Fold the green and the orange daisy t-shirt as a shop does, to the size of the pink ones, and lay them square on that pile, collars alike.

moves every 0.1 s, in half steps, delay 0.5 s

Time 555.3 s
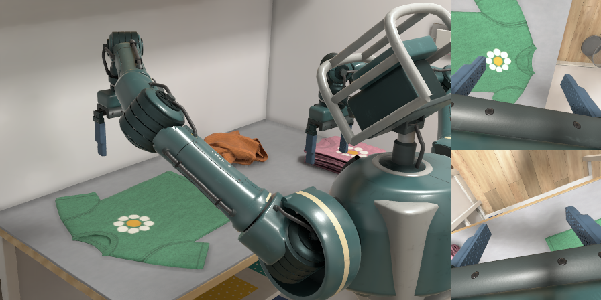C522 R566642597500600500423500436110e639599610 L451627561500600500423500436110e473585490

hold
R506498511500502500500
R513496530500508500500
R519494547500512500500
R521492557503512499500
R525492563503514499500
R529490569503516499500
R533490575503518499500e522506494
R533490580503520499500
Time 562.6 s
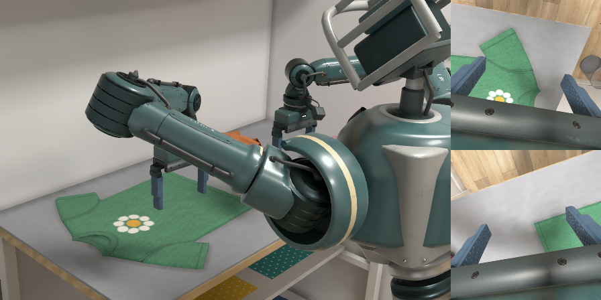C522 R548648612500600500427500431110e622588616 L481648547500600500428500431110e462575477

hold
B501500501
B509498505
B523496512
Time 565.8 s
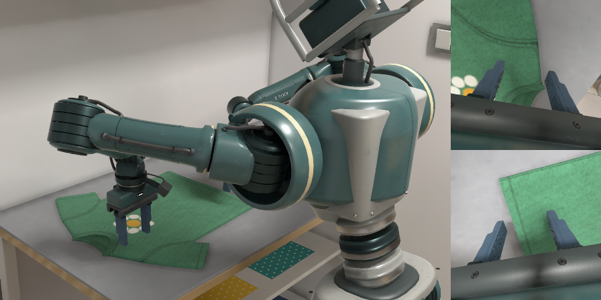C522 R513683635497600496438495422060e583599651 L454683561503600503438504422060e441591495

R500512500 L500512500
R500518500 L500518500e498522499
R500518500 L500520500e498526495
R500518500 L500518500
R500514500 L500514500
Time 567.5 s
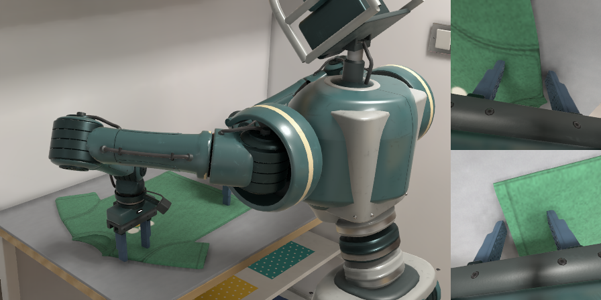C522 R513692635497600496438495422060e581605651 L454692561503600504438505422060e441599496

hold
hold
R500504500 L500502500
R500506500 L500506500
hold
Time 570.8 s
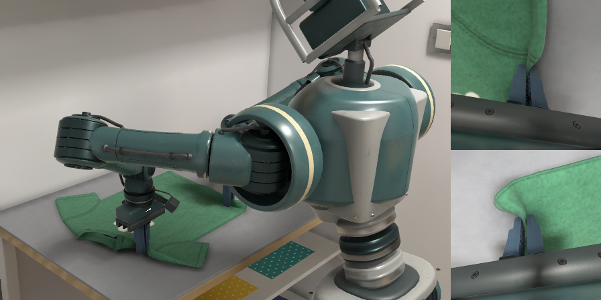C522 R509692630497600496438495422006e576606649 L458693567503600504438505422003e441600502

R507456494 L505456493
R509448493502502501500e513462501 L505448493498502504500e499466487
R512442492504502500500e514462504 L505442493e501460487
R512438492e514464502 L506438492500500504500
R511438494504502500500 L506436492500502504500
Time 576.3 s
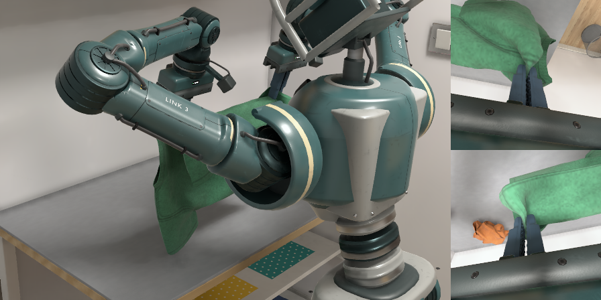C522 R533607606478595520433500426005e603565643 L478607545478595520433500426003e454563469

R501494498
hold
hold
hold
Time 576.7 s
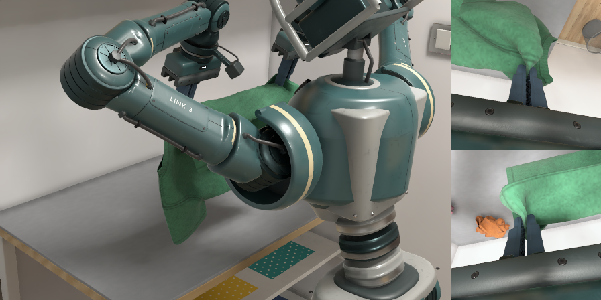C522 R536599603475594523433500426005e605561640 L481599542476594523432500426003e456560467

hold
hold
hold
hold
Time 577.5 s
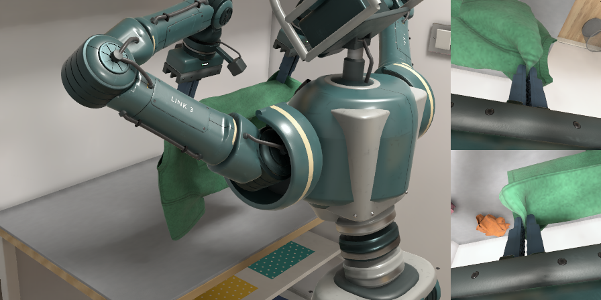C522 R537597603475594523433500426005e605560640 L481597542475594523433500426003e457559466

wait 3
R493508506 L493508506
R486518513e498506506 L486518513
R481526518498500499500e498508506 L481526518
R480528520 L479528519498500499500
R478530521 L478530521
R474534524 L474532524
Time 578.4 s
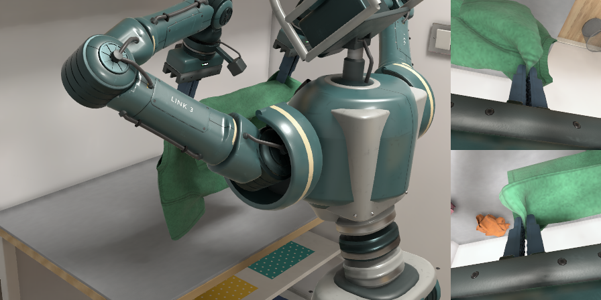C522 R537597603475594523433500426005e605560640 L481597542475594523433500426003e457559466

R472536525498500499500 L472536525498500499500
R471538527499500497500 L471538527
R470540529 L470540529499500497500
R468540528498500499500 L468540528e489512515
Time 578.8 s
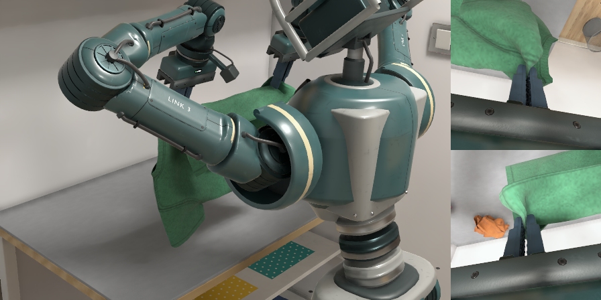C522 R533602606475594522433500426005e604562641 L477602545475594522433500426003e455561468

R468542530 L468542528e491510516
R468542530 L468542530500500500500
R468544530499500497500 L467542531498502499500
R468544530 L467542531
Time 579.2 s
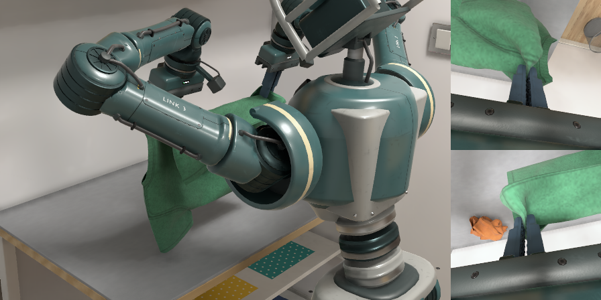C522 R527610612477595522433500426005e601566644 L471610551476595521433499426003e452564472

R467544531e481514505 L468544530498500499500
R468542530500500500500 L468544530
R468542530498500499500 L468542530499500497500
R468542528 L468540530
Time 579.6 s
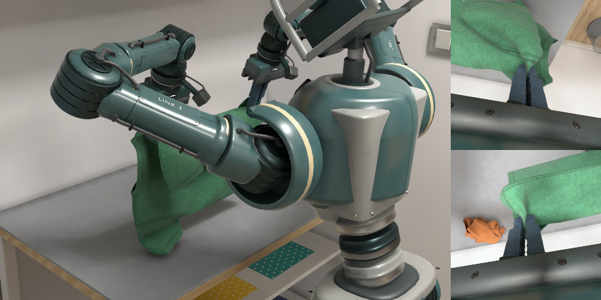C522 R520619618477595521433500426005e597571646 L465619557477595521433500426003e450567476

R470540529 L468540528
R471538527500500500500 L471538527500500500500e494510524
R474536526498500499500 L473536523
R474534524 L474534524498500499500
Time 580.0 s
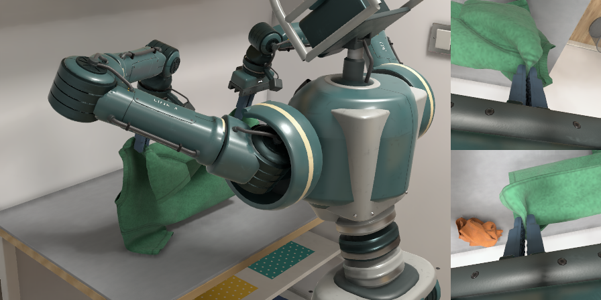C522 R513629625479596520433500426005e592574647 L457629564478596519432499426003e447571482

R478530521 L477530523
R479528519501500498500 L479528519
R481524518 L480524515500500500500
R483522514 L483520514
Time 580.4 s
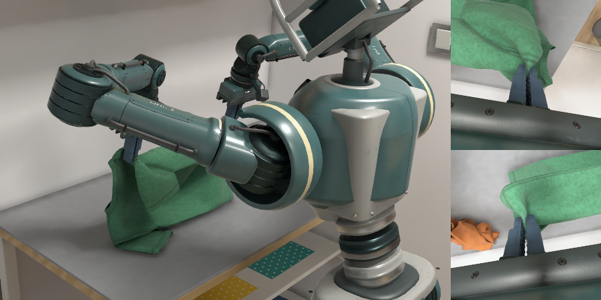C522 R507637631479596519433500426005e587579648 L451637570480596519432500426003e445575487

R490512509 L492512509
hold
hold
hold
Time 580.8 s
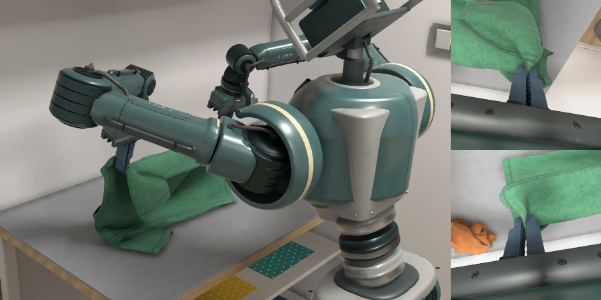C522 R501644636480596518433500426005e583582649 L445644575480596518432500426003e444578492

hold
hold
hold
R500500500498500499500
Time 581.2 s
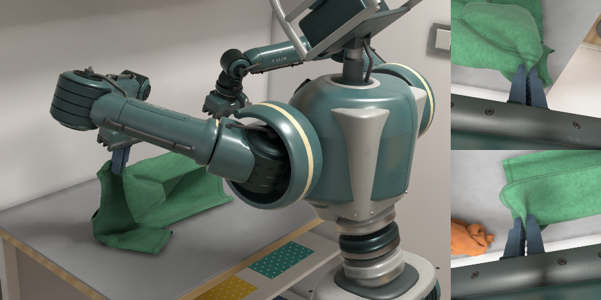C522 R499647638481596518433500426005e581584649 L443647577480596518433500426003e444579494

hold
hold
hold
hold
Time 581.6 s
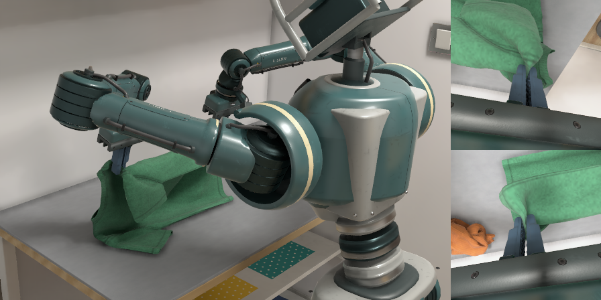C522 R499647638481596518433500426005e581584649 L443647577480596518433500426003e444579494

hold
B502500500
B513500500
B528500500
B538500500
B537500500
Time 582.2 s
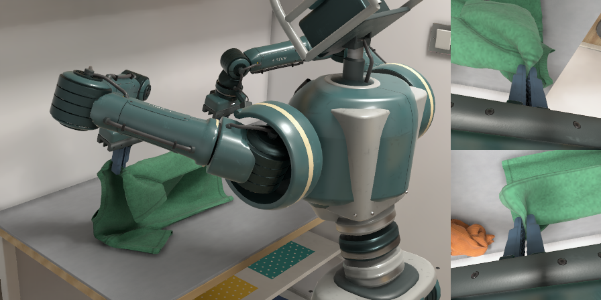C522 R499647638481597517433500426005e581584649 L443647577480596518433500426003e444579494

L500500500498500499500 B524500500
hold
hold
R503498497
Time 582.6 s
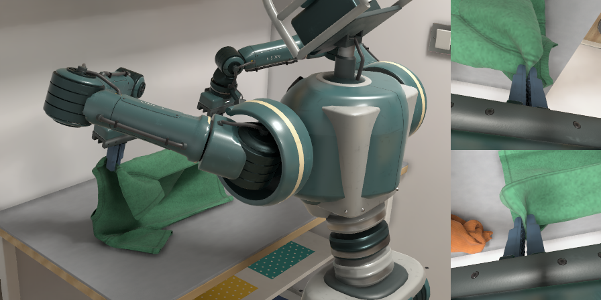C522 R494647643481597517433500426005e577584652 L438647582480596518433500426003e440579498

hold
hold
hold
hold
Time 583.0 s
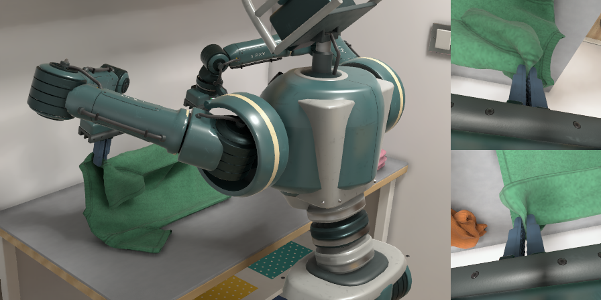C522 R487647649481597517433500426005e569584660 L431647588481597517433500426003e431579506

R489518510 L489518510
R479538519 L479538519
R474546524 L474546524
R473544523 L474544526
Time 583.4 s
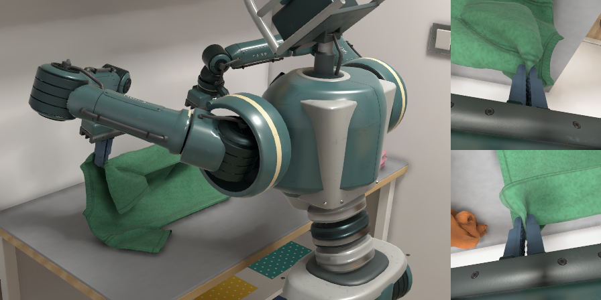C522 R487647648481597517433500426005e569584659 L432647587481597517433500426003e432579505

R474542524 L474542524
R474544524 L474542524
R474544524 L473542523
R474542524 L474542524e501522527
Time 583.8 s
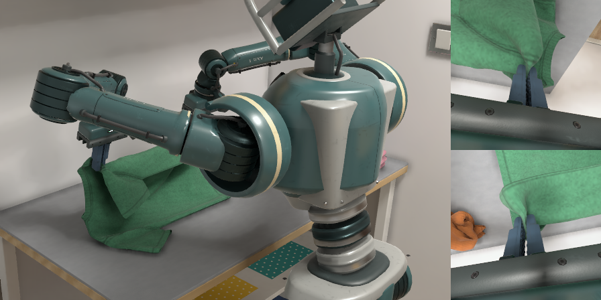C522 R485653651481597517433500426005e567586660 L429653590481597517433500426003e431581508

R474542524 L474544524e503524529
R475542522502500501500 L474542524502502501500e503522528
R474536524 L473536523
R474526524503500503500 L474526524503500503500
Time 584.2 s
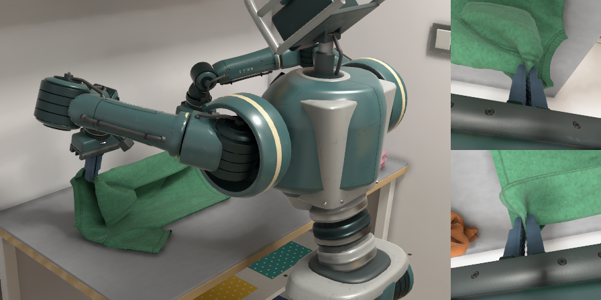C522 R479662656481597517433500426005e562592659 L423662595481597517433500426003e431587513

R475524522 L474522524
R475522522503500503500 L474522524503500503500
R473524523503500503500 L474524524503500503500
R473524523503500503500 L475524522503500503500
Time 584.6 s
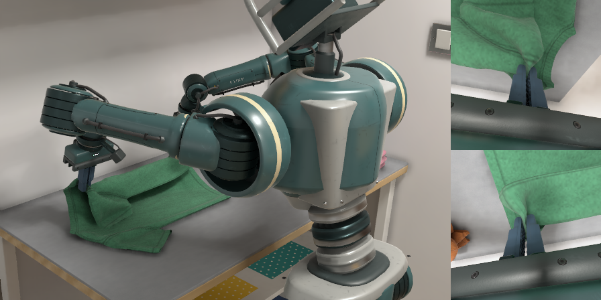C522 R473671661481597517433500426005e556597658 L417671600481597517432500427003e432592520

R475524522503500503500 L474524524503500503500
R476522525503500503500 L474522524503500503500
R478518521503500503500 L478518521503500503500
R479512519505500504500 L479512517503500503500
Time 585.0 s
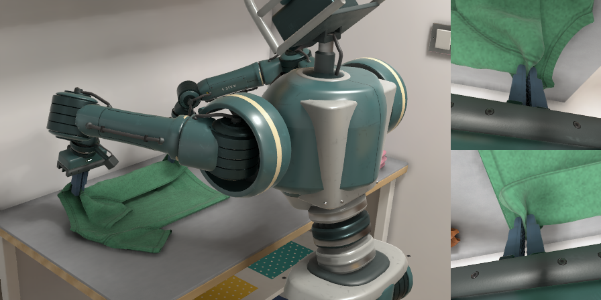C522 R468676666479596519433500426005e551601656 L412676606479596519432500426003e433597525

R482510516505500504500 L481510518503500503500
R481510518503500503500 L481510518505500504500
R479510517503500503500 L481510518505500504500
R481510518505500504500 L479508517503500503500
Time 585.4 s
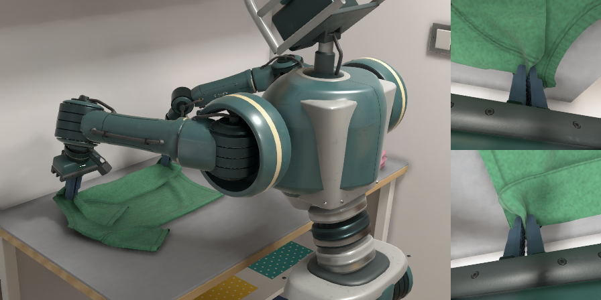C522 R462682672477595521433500426005e546606653 L406682610477595521432500426003e434602530

R481510518505500504500 L481510518503502503500
R482508516503500503500 L484510517503502503500
R488506508 L489506510503500503500
hold
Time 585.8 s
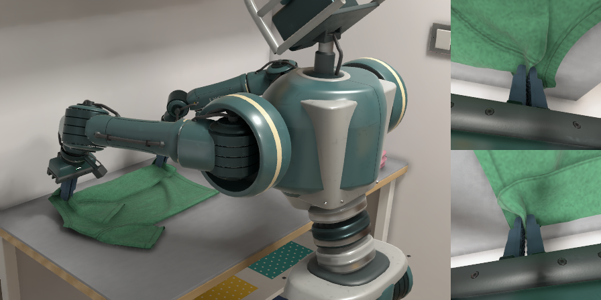C522 R458684675475594523433500426005e543609650 L402684614475594523433500426003e436606534

hold
hold
hold
R499506502 L500508500498500499500
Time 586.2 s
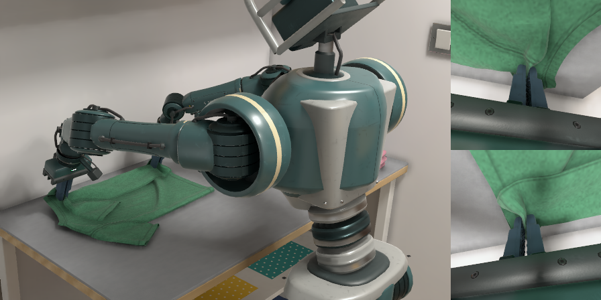C522 R454686679472593525433500426005e539612648 L398686618473593525432500427003e439609538

R500514500499502497500 L500516500497500497500
R500518500497500497500 L500520500497500497500
R500514500497500497500 L500518500497500497500
R502510501 L502512501
R500504500498500499500
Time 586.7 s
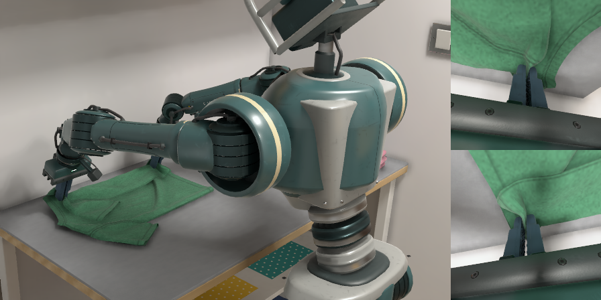C522 R454686679472593525433500426005e538612647 L398686618472593526432500426003e439610538

R500500500 L500500500
hold
hold
L500502500
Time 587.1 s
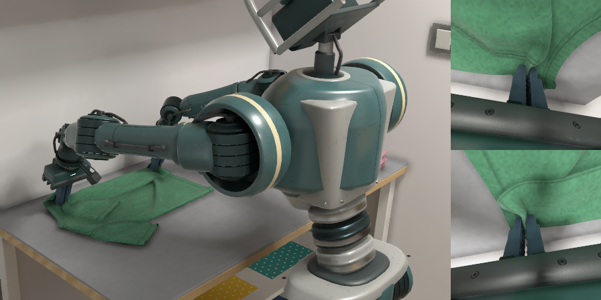C522 R454689679474594524432500426005e537615645 L398690618475594524432500426003e441613540

R500504500 L500504500
hold
L499502502
hold
hold
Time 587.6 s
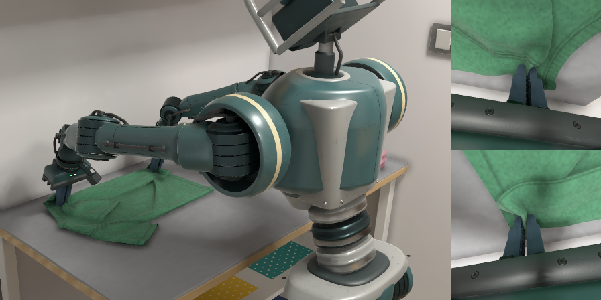C522 R454690679475594523432500426005e536615645 L398690618475594523432500426003e441613541

hold
R500504500 L500504500
L500506500
R500504500
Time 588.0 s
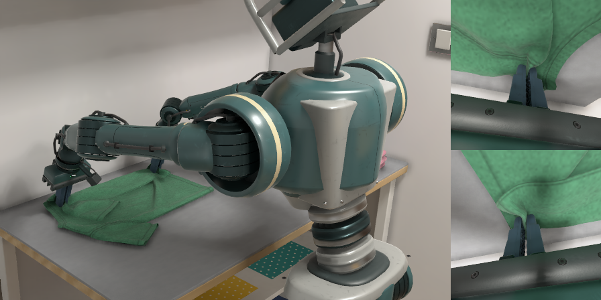C522 R454690679475594523432500426005e536615645 L398691618475594523432500426003e441613541

hold
hold
hold
R500504500 L500504500
R500506500 Le501494507
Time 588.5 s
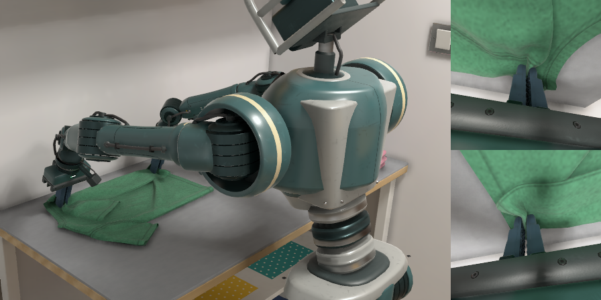C522 R454690679475594523432500426005e536616644 L398691618475594523432500426003e441614541

L500504500
hold
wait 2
R497502503 L497502503
R493502506502500501500 L493502506
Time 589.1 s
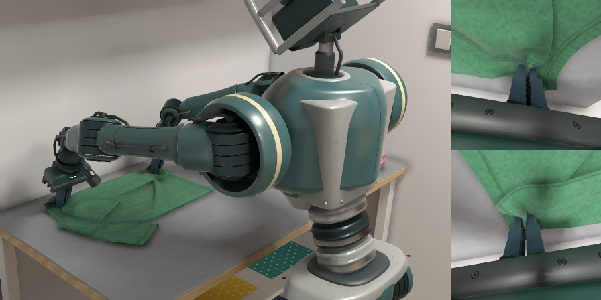C522 R454691679474594523432500426005e536616644 L398692618475594523432500426003e442613542

R492502509 L492502509501500503500
R489502510502500501500 L489502510
R488502512501500503500 L488502512503500503500
R488502512503500503500 L486502512
R489502510 L489502510
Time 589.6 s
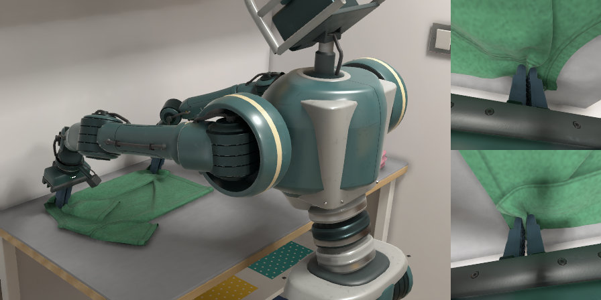C522 R454691679474594523433500426005e535616644 L398692618475594523432500426003e442613542

R490502509 L490502509501500503500
hold
hold
hold
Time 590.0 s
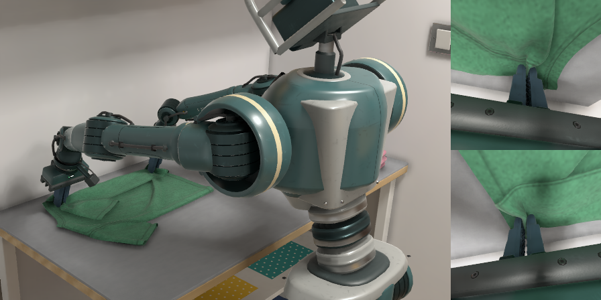C522 R452691681473593524433500426005e533617641 L396692620474593524432500426003e444615545

R499502502
R501502503502500501511 L498502499500500500513
R504500506 L495500496
R508498508500500500521 L492500492500500500521
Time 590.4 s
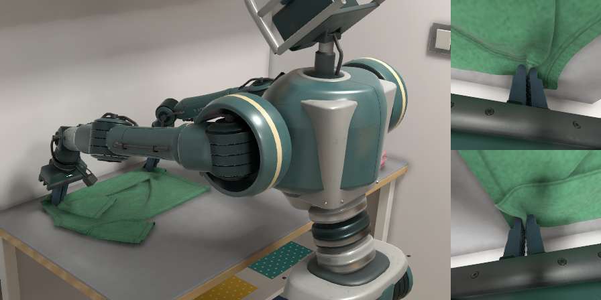C522 R450691682473593525433500426005e530618638 L394692622473593525432500426003e446616547

R508498508 L491500490
R509500508500500500515 L491500490500500500515
R509500510 L491500490
R509500510500500500515 L491500490500500500515
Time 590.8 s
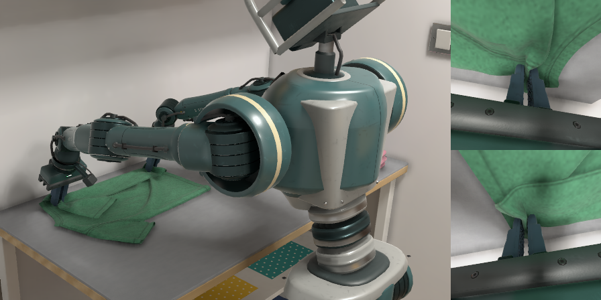C522 R450691683472593525433500426012e531618639 L394692621473593525432500426012e446616547

R509500510 L490500489
R509496510500500500506 L491496490500500500506
R511480505 L496482489
R514464502500502500503 L501464487500500500503
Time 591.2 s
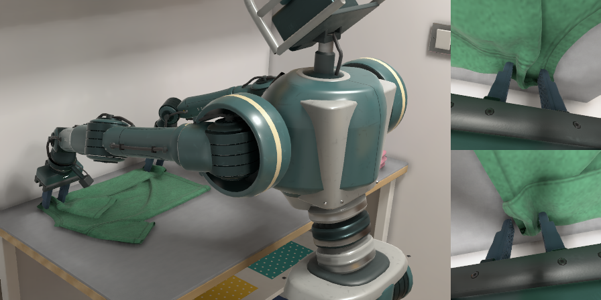C522 R452691685472593525433500426040e533618641 L392692619472593525432500426040e444616545

R516450498 L503448484
R517446496500500500503 L503444482
R514450497 L503450484
R517460496498500499500 L507460483
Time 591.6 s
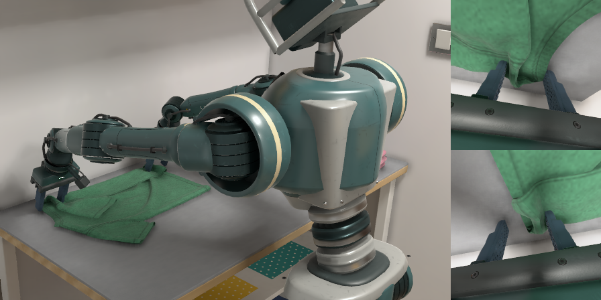C522 R454690687472593525433500426054e534617643 L390691617473593525432500426054e443616543

R530474487495500496500 L520472474497500497500
R546484480493500495500 L534482462494500493503
R561488474491500492500 L547488451491500490500
R570486469490500489500e556470526 L555486443490500489500e486460452
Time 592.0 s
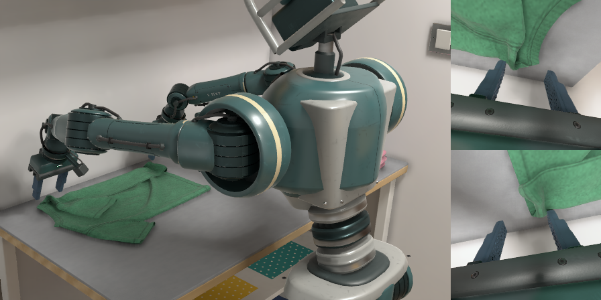C522 R458679686472593526432500426060e541610649 L391680614472593525432500426057e437608536

R579484464488500486500 L563484436488500488500e487460449
R584482462488500486500 L567482431488500486500e489466445
R587482459488500486500 L570482428487500486500
R589482460487500486500 L571480426487500486500
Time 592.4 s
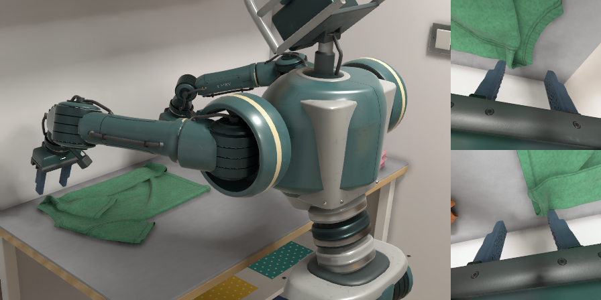C522 R465674683475594523432500426060e549605654 L396674607475594523432500426060e434602528

R589482460487500486500 L571480426487500486500
R587482461486500487500 L568480429487500486500e499480447
R581484463488500488500 L563482436488500486500e501480457
R573484468490500489500 L559484440490500489500
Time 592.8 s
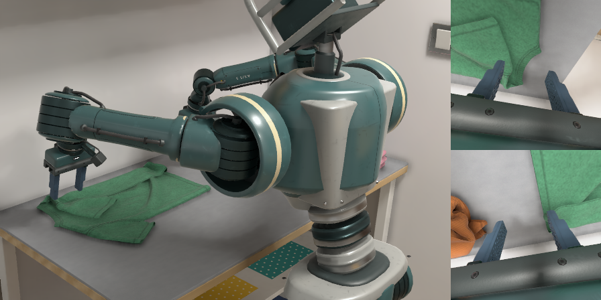C522 R482670675484597515432500426060e562598660 L410671593483597515432500426060e430594516

R562486472491500490500 L551486448490500489500
R549488478493500491500 L539488460493500491500
R527496488 L520494478495500496500
R508500497
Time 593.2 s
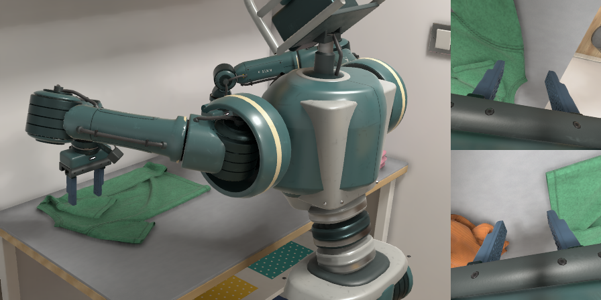C522 R501666667493600506432499427060e577595662 L425666578493600506432500426060e430590504

R500500500498500499500
hold
hold
R496504498500506500500 L503504503500506500500
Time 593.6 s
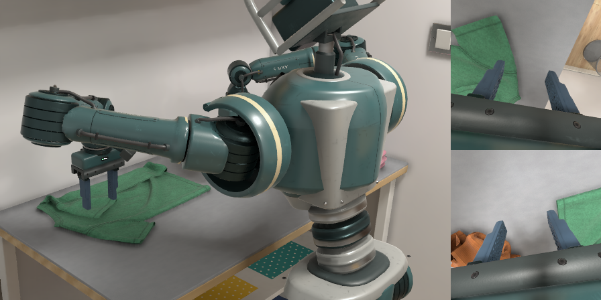C522 R514663661499600501432500426060e587594662 L435663568500600501432500426060e430588496

R492508499500512500497 L507506505500514500497
R490508498500518500500 L508508506500518500500
R491508496500520500500 L508508508500518500500
R489510495499520502500e489496500 L509510508500520500500
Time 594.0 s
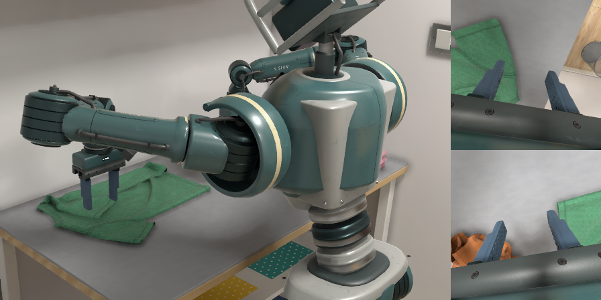C522 R514663661500600500432500426060e588594662 L435663567500600500432500426060e430588496

R489512495499522502500 L510512507500524500500
R487510494500524500500 L510512507500526500500
R487512494500526500497 L509512508501526503497
R485512495501528503500 L511512509501526503500
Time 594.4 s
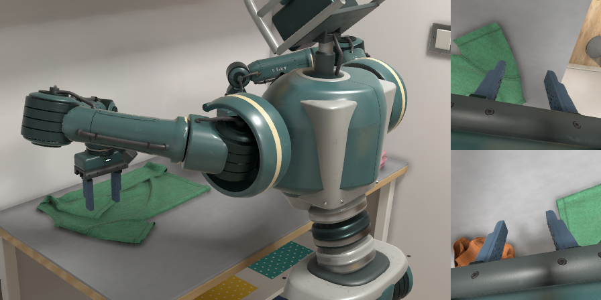C522 R512665660500600500425500434057e586594663 L436665568500600500425500434057e430588497

R485512495501528503500 L513514510500528500500e500498515
R485512494499530502500 L513514510500530500500
R485514494500530500500 L513514510499530502500
R485516494500530500500 L513516510499530502500
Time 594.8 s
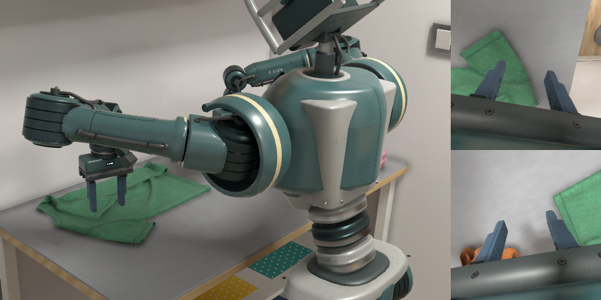C522 R510667659499600500415499447057e583594663 L438667570499600500415499448057e430590499

R483516493499530502500 L513514510500530500497
R483514495499532502497 L515514511502532501500
R483514495499532502500 L515516511501532503500
R483514493500532500500 L515516511499532502500
